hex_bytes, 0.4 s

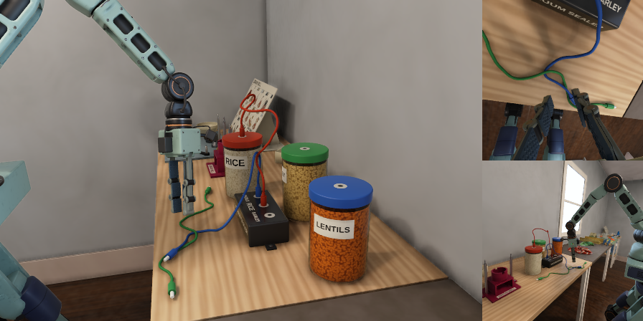R -159 387 843, -1 96 -27, 69 -19 -70, 38. Base. Camera 487, -1 32 95, 100 4 0

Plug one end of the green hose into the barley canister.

6668EE9B4A5D66C41CB8B800800800
